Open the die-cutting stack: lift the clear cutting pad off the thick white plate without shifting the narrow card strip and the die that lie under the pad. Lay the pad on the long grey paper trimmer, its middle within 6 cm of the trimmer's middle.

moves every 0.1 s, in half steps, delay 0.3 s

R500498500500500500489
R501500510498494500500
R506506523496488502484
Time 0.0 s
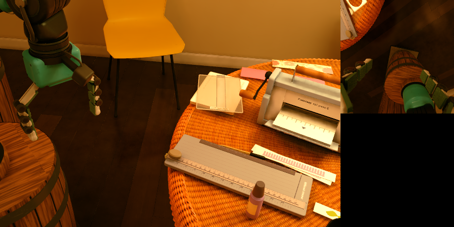C538 R452608378500600500422500437116

R513512537494478504500
R519516547490470503479
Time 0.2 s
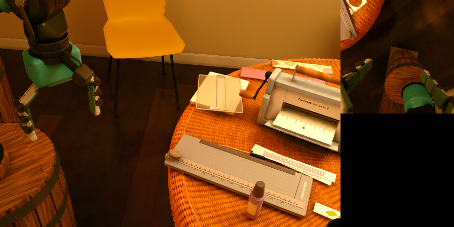C538 R452608379500600499423500436116

R520518556488466503500
R522518558490466503488
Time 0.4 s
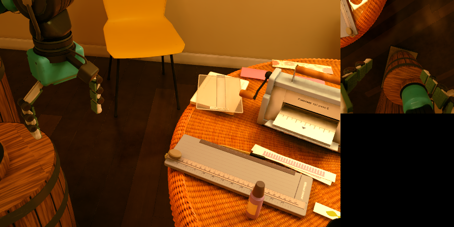C538 R454609383499600497429497430111

R522520558490466503500
R522520558488466503493
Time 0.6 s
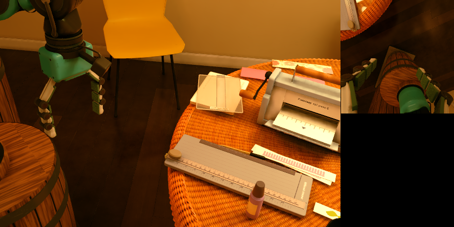C538 R456612389498600491438492422095

R522518560488466501500
R524520562488466501494
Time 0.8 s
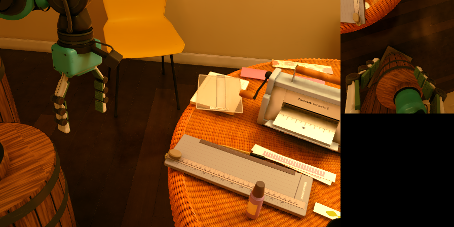C538 R459614395498599487449488415089

R524522562488466501500
R526520564486468501493
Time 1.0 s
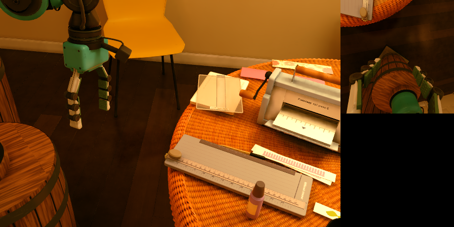C538 R461616401500598481460482410083

R526520564486468499500
R526522566486466499492
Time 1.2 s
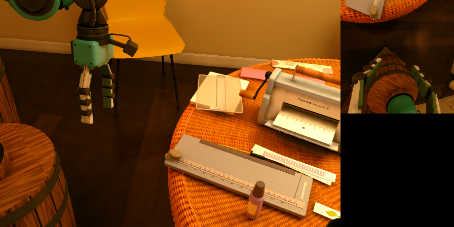C538 R465620410502597474475476406077

R527524568484468497500
R529524572484468497491
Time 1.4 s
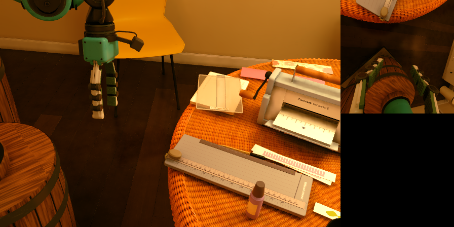C538 R467621415505595470484471406072

R531524574484470497500
R531524574482470495490
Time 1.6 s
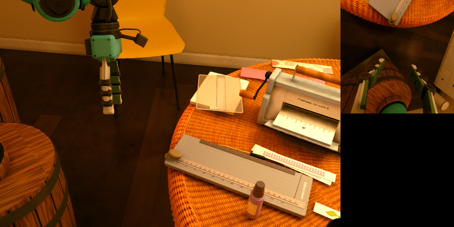C538 R470624423510593465495465406065

R533526576480470495500
R533528580480472495489
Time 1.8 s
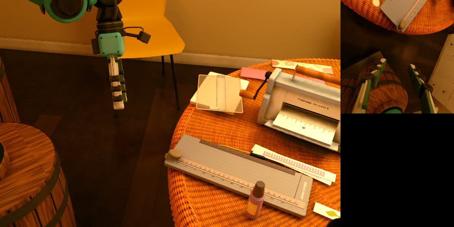C538 R474627431515590460506459409058

R534528585478472492500
R536528587479472490488
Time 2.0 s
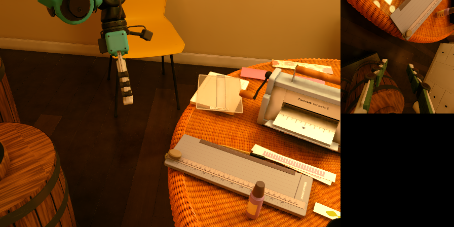C538 R477630439522586455515451414050

R536530589479474490500
R538530589477478488500
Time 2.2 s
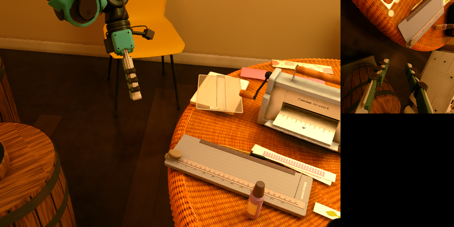C538 R481633448530582450522444421041

R538530589475480486500
R538530591475480486500
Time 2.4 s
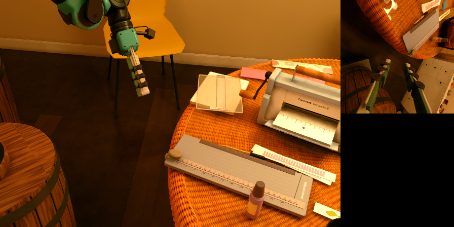C538 R486637458538576447528436428033

R538530591475482486500
R540530589475484486500
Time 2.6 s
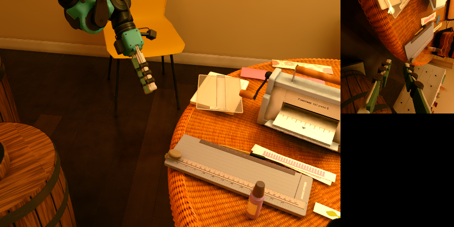C538 R491641470547566442530426440033

R540530589475486484500
R540528591475488484500
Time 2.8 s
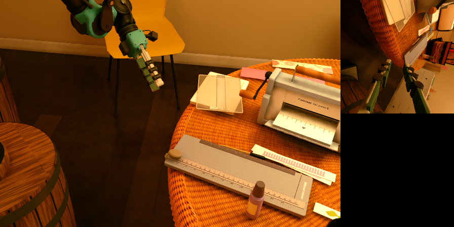C538 R495644478553560440530421447033

R538528591475490482500
R540530589475492482500
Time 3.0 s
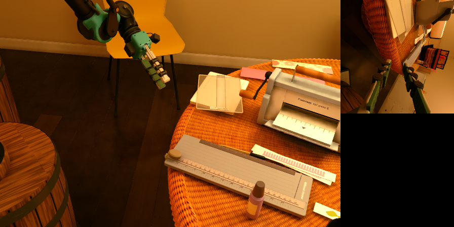C538 R499648487559551437528414456033

R540530589473494482500
R540528589473496480500
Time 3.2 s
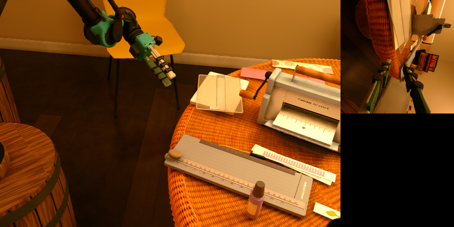C538 R504651497564541435523409466033

R538528589473498480500
R540530589473500480500
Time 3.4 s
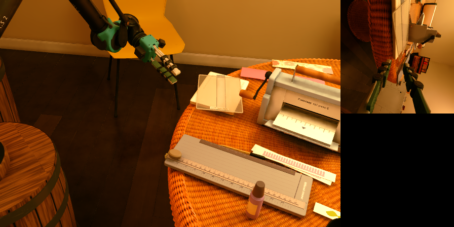C538 R509655510569527432516404479033

R535526577477500480500
R526518558481500485500
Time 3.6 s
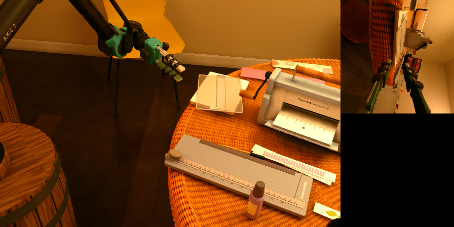C538 R514659520570515430509401488033

R516508533489500491500
R505502512
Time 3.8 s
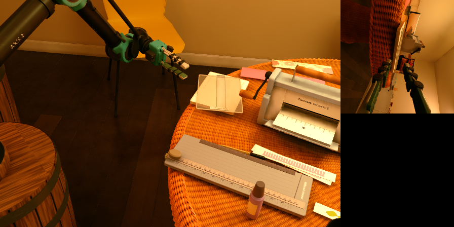C538 R517661526570507429504400495033

hold
hold
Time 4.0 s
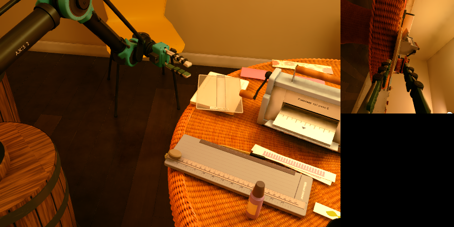C538 R519662530570501429501400500033

hold
R500498500
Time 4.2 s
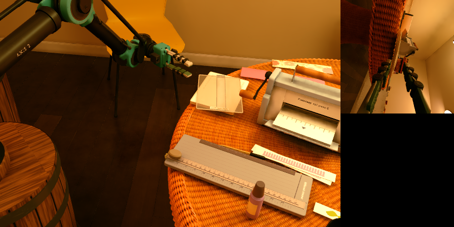C538 R519663530570500429500400500033

R504498494
R520496475
R533494458
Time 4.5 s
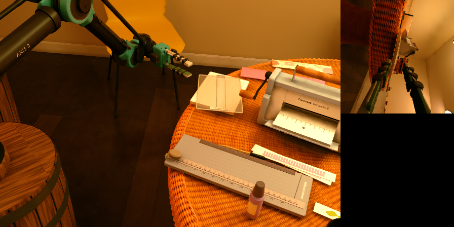C538 R519663530570500429500400500033

R539496453
R537496458
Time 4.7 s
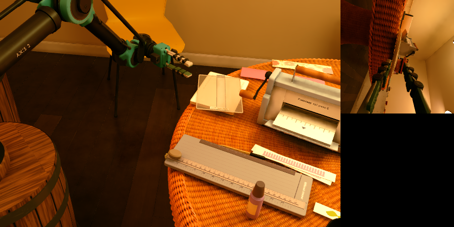C538 R520663530570500429500400500033

R526496470
R515496481
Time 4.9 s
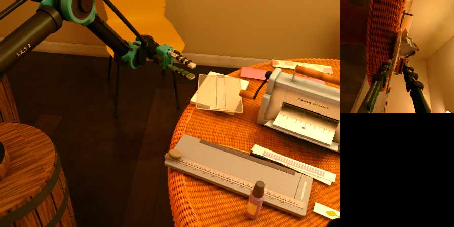C538 R524662524570500429500400500033

hold
R502498498
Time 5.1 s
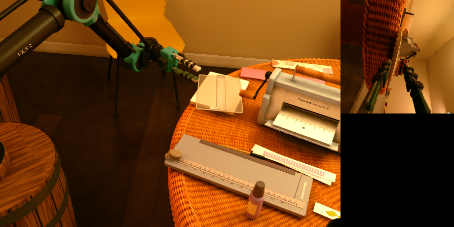C538 R528662520570500429500400500033

R500498500500500500467
hold
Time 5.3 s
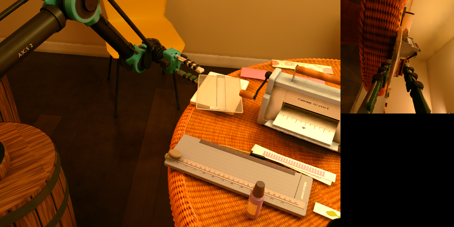C538 R530662519570500429500400500033

hold
hold
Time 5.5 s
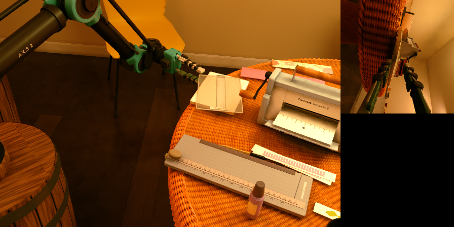C538 R530662519570500429500400500033

hold
hold
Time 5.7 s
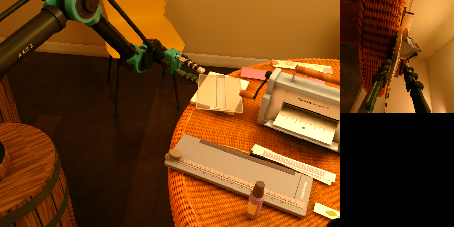C538 R530662519570500429500400500025

hold
hold
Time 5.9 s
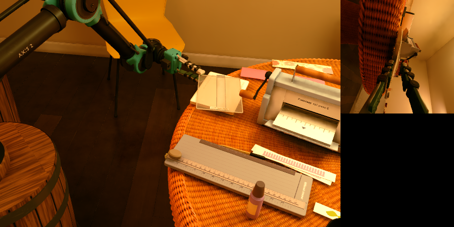C538 R530662519570500429500400500007

hold
R498492500
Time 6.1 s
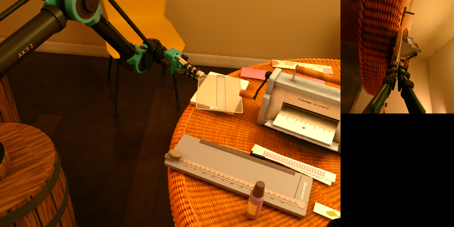C538 R530662519570500429501400500002

R498486500
R498478498
R498470498
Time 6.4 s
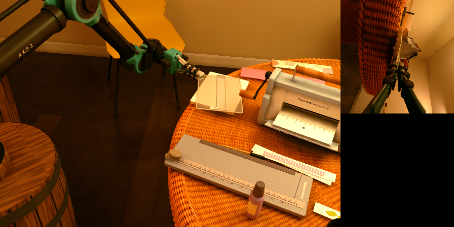C538 R530662519570500429501400500002

R498464500498500498500
R498464500
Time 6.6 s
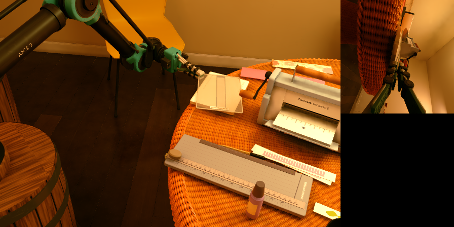C538 R530660519570501429501400499002

R498472500
hold
